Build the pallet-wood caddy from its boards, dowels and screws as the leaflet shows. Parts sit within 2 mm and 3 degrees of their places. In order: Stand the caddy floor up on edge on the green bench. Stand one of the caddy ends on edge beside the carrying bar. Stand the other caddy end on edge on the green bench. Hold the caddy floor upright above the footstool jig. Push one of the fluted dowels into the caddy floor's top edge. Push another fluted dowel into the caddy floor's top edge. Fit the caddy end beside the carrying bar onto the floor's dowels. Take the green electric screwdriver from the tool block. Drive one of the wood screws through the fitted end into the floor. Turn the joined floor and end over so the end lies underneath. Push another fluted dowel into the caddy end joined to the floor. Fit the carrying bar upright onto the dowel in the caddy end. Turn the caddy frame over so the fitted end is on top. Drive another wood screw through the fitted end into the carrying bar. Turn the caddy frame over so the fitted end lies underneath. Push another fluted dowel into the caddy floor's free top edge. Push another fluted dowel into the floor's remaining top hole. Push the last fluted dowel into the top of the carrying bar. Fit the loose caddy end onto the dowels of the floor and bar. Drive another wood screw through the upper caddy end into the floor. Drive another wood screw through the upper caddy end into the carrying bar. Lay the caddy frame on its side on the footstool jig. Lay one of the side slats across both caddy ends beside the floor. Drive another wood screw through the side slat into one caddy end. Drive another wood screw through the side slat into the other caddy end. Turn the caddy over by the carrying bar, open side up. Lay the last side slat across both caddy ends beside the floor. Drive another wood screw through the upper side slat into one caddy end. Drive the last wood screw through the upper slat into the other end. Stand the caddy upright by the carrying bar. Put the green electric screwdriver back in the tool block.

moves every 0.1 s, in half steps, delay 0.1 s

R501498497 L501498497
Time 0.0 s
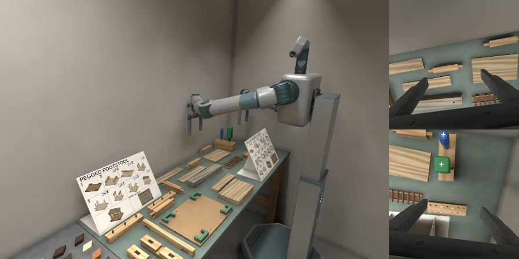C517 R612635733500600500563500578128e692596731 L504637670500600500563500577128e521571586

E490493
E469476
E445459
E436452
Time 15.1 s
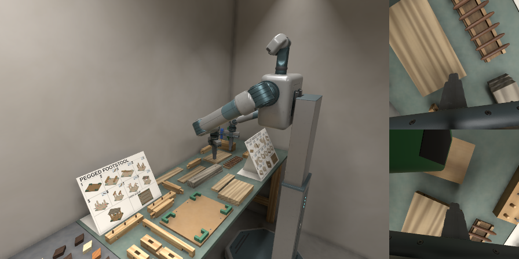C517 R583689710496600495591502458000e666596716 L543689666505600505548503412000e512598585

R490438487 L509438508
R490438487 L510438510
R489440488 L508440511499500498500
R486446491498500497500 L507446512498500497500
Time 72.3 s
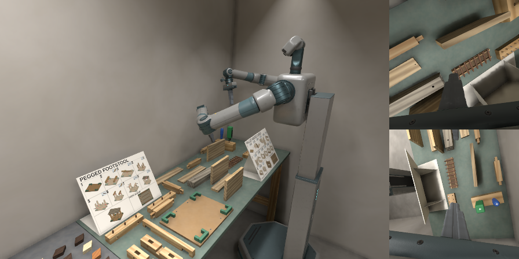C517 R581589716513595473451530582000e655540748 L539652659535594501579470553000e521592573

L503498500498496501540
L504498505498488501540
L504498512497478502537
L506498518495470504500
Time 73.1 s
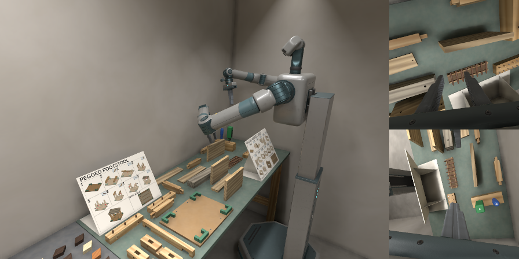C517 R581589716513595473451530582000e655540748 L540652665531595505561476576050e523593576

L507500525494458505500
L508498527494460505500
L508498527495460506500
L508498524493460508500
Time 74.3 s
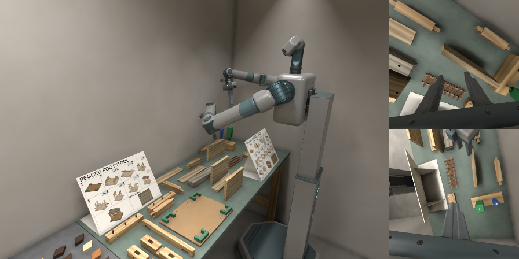C517 R581589716513595473451530582000e655540748 L544653679514599509493492599050e529596588

L507498522492460506500
L507498522495458506500
L507498522495458506500
L507498522495458506500
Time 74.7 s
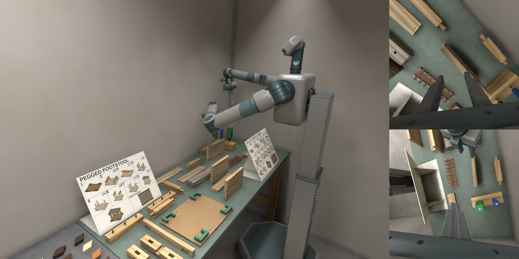C517 R581589716513595473451530582000e655540748 L545653684509599507469496595050e532597594

L507498522492458506500
L507498522492460506500
L509498521492460506500
L507500520492460506500
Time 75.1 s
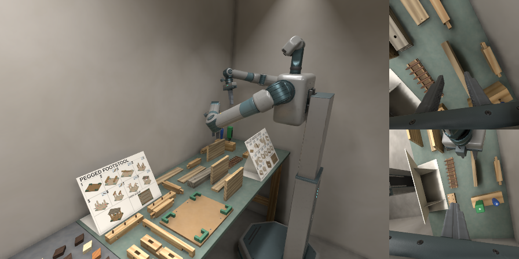C517 R581589716513595473451530582000e655540748 L546653687505600505449499586050e535597599

L507502520494460505500
L506510518494464505500e524496534
L507524512496472505500e521502527
L505538506498482504500
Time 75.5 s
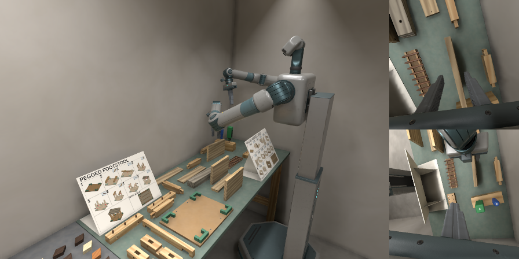C517 R581589716513595473451530582000e655540748 L547655692501600500429500570050e541597607

L503542500
L499536498
L500520497
L500508497500500500500
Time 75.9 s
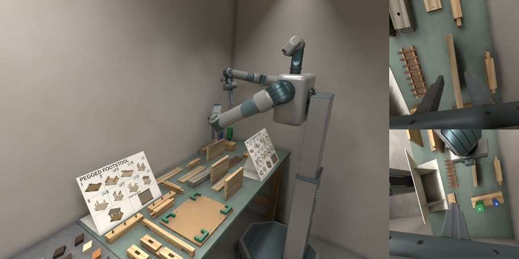C517 R581589716513595473451530582000e655540748 L547661692500600500426500568050e543599607

hold
hold
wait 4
L501496494
hold
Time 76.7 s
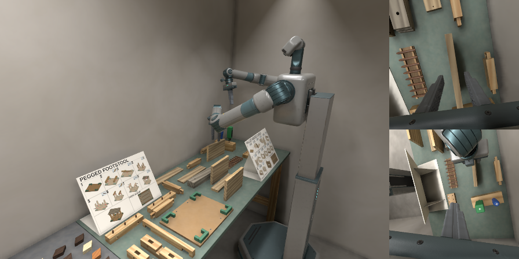C517 R581589716513595473451530582000e655540748 L547662692500600500426500568050e543599607

hold
hold
L499508498
L499520498500498500500
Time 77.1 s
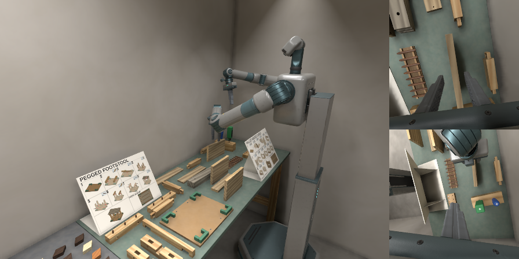C517 R581589716513595473451530582000e655540748 L547662692500600500426500568050e543599607

L500540500
L500558500
L500574500
L502582499
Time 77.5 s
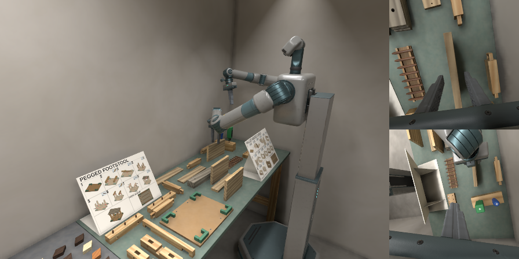C517 R581589716513595473451530582000e655540748 L547669692500600500426500567050e545601607

L500582497e525518506
L500580497
L500568497
L500554497
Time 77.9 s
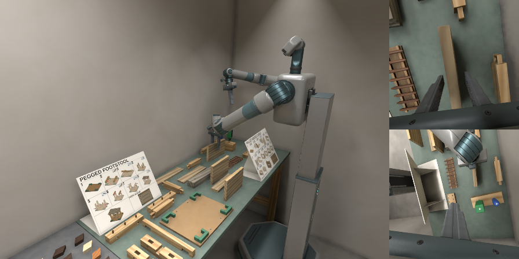C517 R581589716513595473451530582000e655540748 L547686693500600499426501567050e550606608

L500534497
L499518496
L500506497
hold
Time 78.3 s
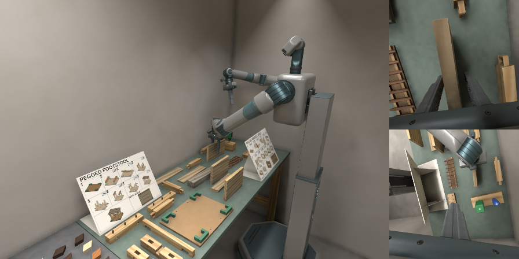C517 R581589716513595473451530582000e655540748 L547691693500600500426500567050e552607609

hold
L500498497502500499460
L500498497502500499460
L500498497500500500460
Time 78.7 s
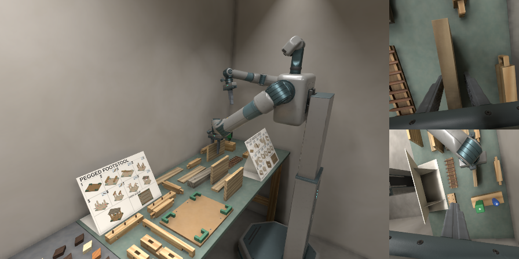C517 R581589716513595473451530582000e655540748 L547691693500600500426500567017e552608608

L500496497500500500483
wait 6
L502490496
L502482496
L502466496501500502500
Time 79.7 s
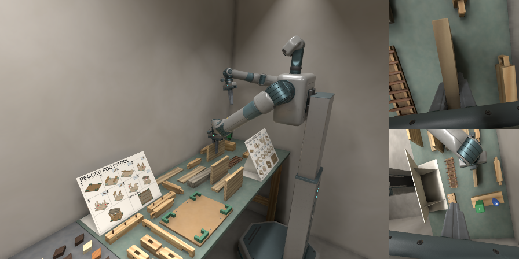C517 R581589716513595473451530582000e655540748 L547691692500600500426500567018e552608608

L502448499
L502426499
L500410497e472470504
L499398498e469462506
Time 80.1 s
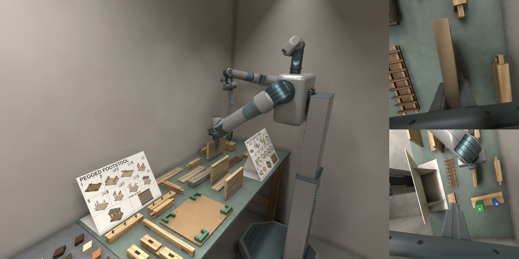C517 R581589716513595473451530582000e655540748 L547683693500600500426499567018e550606607

L493392500e469458509
L490388503e473456514
L487392503e475454517
L491412502e482462516
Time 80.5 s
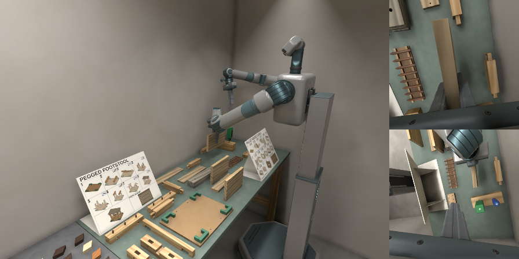C517 R581589716513595473451530582000e655540748 L546666693500600501426499567018e544600607

L493436500e487470513
L498464497
hold
hold
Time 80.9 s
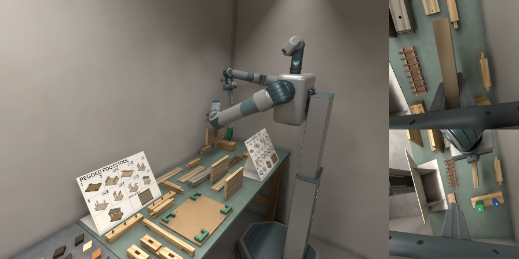C517 R581589716513595473451530582000e655540748 L544653694500600500426500567018e541595609

L500496497
hold
hold
B500506503
B500515509
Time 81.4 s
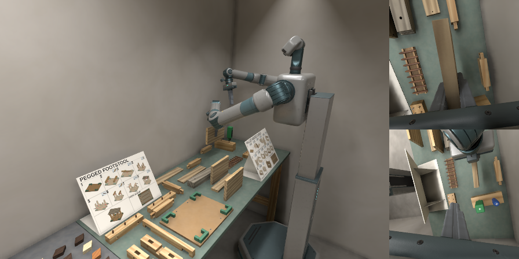C517 R581589716513595473450530581000e654540748 L544653693500600500426500567018e540595608

B499527516
B498537522
B498547528
B498555532
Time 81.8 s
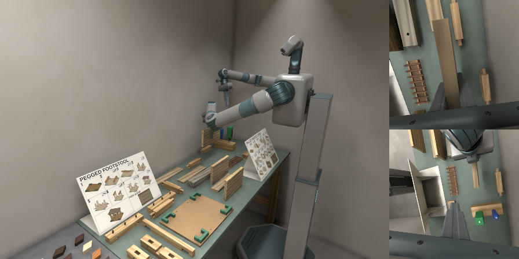C517 R567589702514595473446530579000e642540739 L532653677500600500422500563018e534595594

B497561536
B496564538
B496566540
B497567540
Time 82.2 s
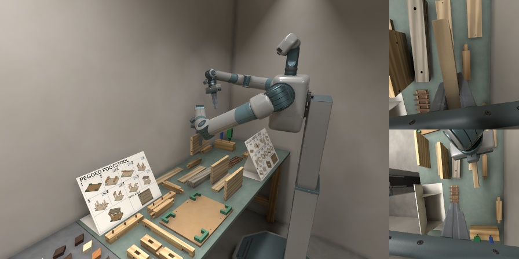C517 R541589668518595475438530572000e612540715 L508653640500600500416500554018e520595560

B497565539
B497562537
B497557534
B498550530
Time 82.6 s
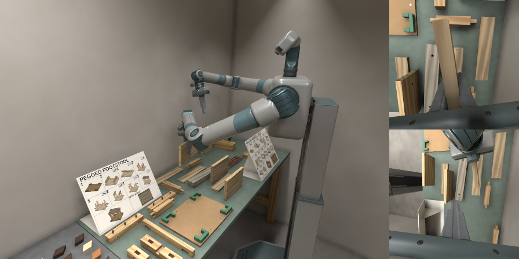C517 R515589626521595478430530564000e577540678 L486653593500600500410500543018e507595511

B498540525
B499531519
B499520512
B500509506
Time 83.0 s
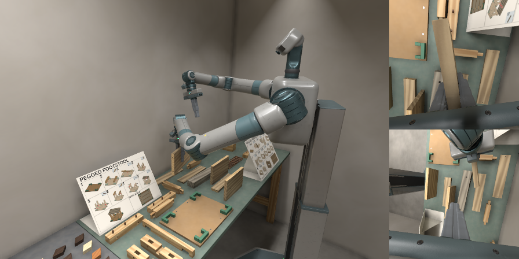C517 R505589605522595479426530560000e565540663 L478653572500600501407500538018e504595493

hold
hold
hold
hold
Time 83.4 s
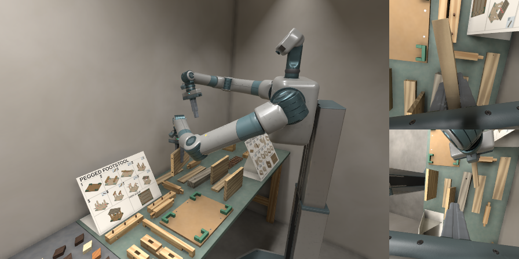C517 R505589606522595479426530560000e563540660 L478653572500600500407500537018e504595490

hold
hold
hold
hold
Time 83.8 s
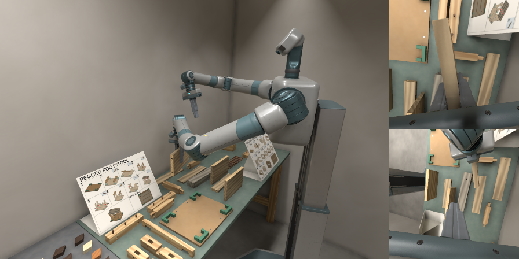C517 R504589604522595479426530560000e563540660 L477653570500600500407500537018e504595490

hold
hold
hold
hold
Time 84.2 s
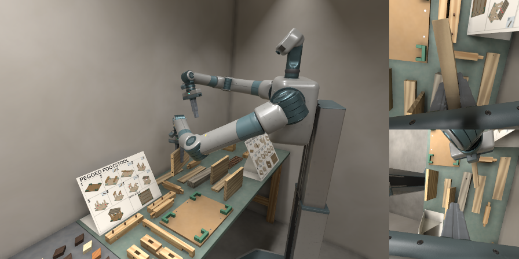C517 R505589605522595479426530560000e563540660 L478653571500600500407500537018e504595490

L494496489499504503500
L484496482496510508500
L468494470493518513500
L456494459489524518500
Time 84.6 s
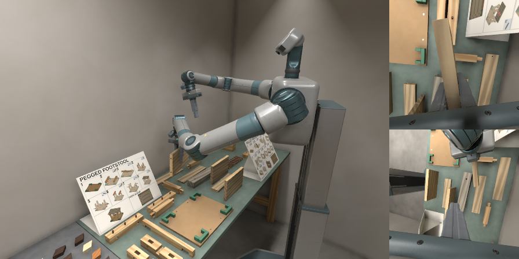C517 R505589605522595479426530560000e563540660 L475653569496600498409497542018e503594489

L446492450488528521500
L443490445484532522500
L442488443484532522500
L442486443482534522500
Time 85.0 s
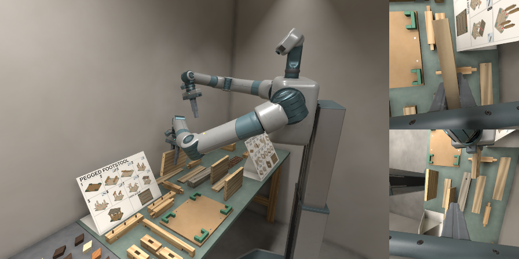C517 R504589605522595479426530560000e563540660 L466653561484598492418491556018e500592485

L445484446479534521500e479470473
L447484445479534519500e480470475
L447482445479534519500e479470473
L449482445478534517500e482474470
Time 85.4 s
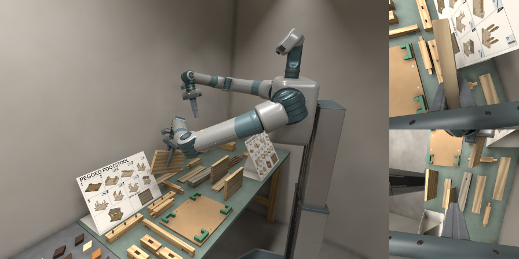C517 R505589605522595479426530560000e563540660 L456650552469594485433490573018e497587480

L451480444476534518500e483472472
L453478444474534519500e483472472
L455480445474532517500e485474471
L458478446474532517500e485474473
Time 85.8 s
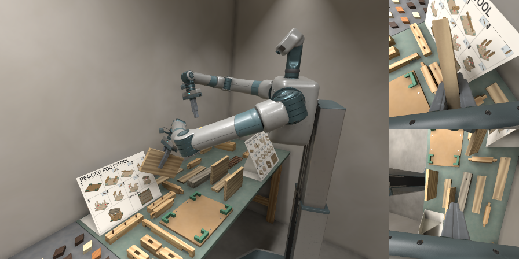C517 R505589605522595479426530560000e563540660 L446647541454586479453496588018e493581472

L460478447473532515500
L463478449473532515500
L467480449473532513500
L470480451471530513500
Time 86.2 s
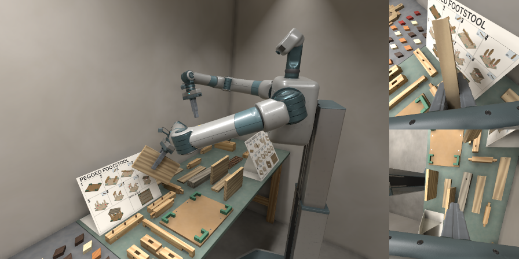C517 R504589605522595479426530560000e563540660 L439644533442578475471508595018e491577466

L470478453470530512500
L473480454470528512500
L475480455470528512500e491474478
L477482455470528512500e492474473
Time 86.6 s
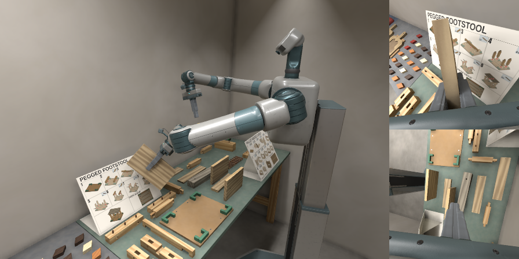C517 R504589605522595479426530560000e563540660 L434642525432568473487524596018e489573461

L480482456470528512500e492474475
L482484457469528510500e493478479
L485482459468526510500e495478477
L487484460468526510500e495480478
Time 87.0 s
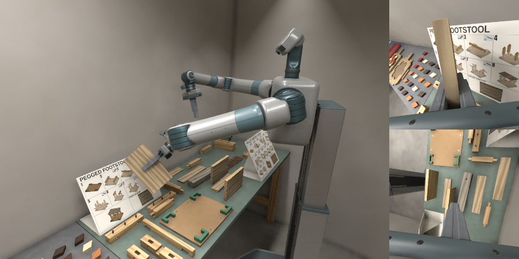C517 R504589605522595479426530560000e563540660 L431639519424560474499539592018e488570457

L487484460468526510500e496480480
L490488461468526510500e497482482
L492488463466524511500e497482484
L495488464466524511500e497484484
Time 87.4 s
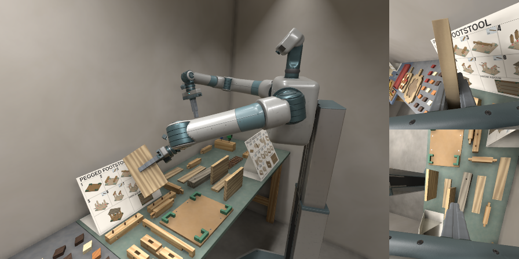C517 R504589605522595479426530560000e563540660 L428637512417550476511557581018e487566452

L497488463466524511500e498484486
L500490466465524509500
L500492466465522509500
L502494468463522509500
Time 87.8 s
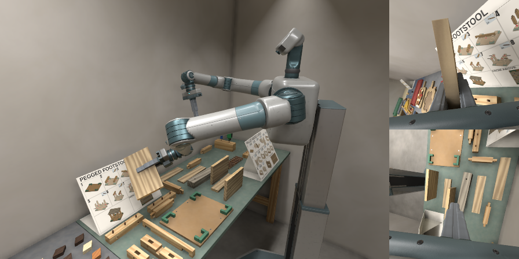C517 R504589605522595479426530560000e563540660 L427636506411540479518574565018e487563449

L505496469464522511500e502502485
L507496470464522511500e505512475
L510498472463520509500e508522472
L511498474463520509500e510524465
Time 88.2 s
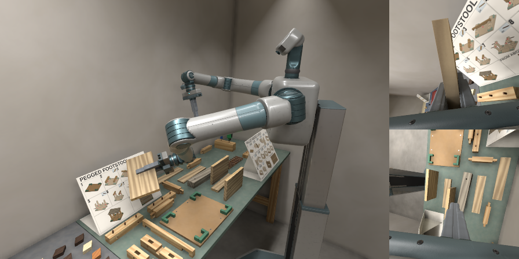C517 R504589605522595479426530560000e563540660 L428636501406530484520587545018e487562446

L513498475463520509500e512526465
L516500476464520511500e514530464
L518502476464520511500e514526464
L520504477462520512500e514526466
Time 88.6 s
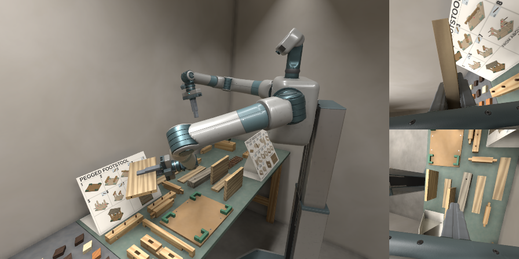C517 R504589605522595479426530560000e563540660 L430636497403522490519596522018e489566439

L521504479462520512500e514526466
L524506482462518512500e515526468
L524506484464518511500e517528467
L526508483464518511500e519528467
